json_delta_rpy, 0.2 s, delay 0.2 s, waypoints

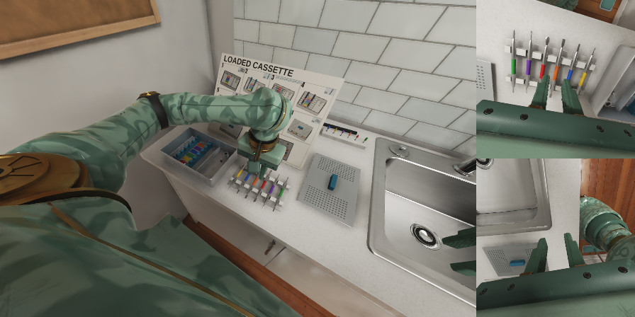R 364 -230 169, 0 0 -100, -99 -17 0, 30. L 386 146 74, -1 1 -100, -5 100 1, 22. Base. Head 34 50. Camera 129 42 463, 53 36 -77, 55 -83 0

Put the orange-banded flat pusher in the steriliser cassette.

{"right": {"position": {"x": 0.5, "y": -0.1, "z": 1.0}, "rotation": {"roll": 0.1, "pitch": 0.2, "yaw": 0.6}}, "left": {"position": {"x": 0.5, "y": 4.1, "z": -14.4}, "rotation": {"roll": -0.2, "pitch": 0.0, "yaw": 0.0}}, "base": {"forward": 0.1, "left": -0.3, "turn_left": 0.1}}
